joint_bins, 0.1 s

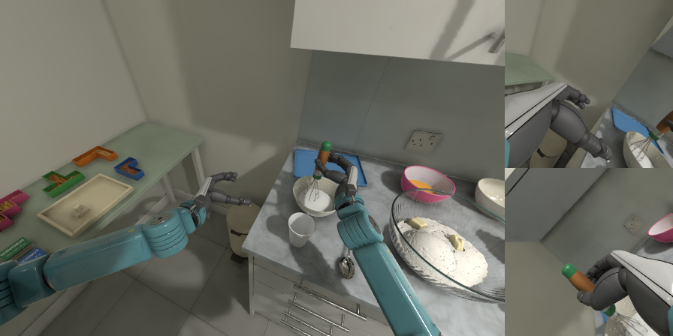R joints 21 11 -27 98 -33 -27 136, 607 -91 193, 69 72 -1, 72 -69 3, 22, tips 16 33 123, 21 70 126, 4 70 126. L joints 24 49 -51 126 -16 -48 144, 488 131 151, 54 -77 -35, -82 -57 0, 90, tips 15 6 125, 21 -100 126, 4 -99 126. Torso joints 403. Base. Head 12 41. Camera 122 18 558, 74 15 -66, 20 -98 0

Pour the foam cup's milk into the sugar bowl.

120 136 131 139 132 127 129 21 128 128 128 128 128 128 128 128 128 128 128 128 127 128 129 128 240 128 128 128 128 128 128 128 128 128 129 128 128 128 128 128
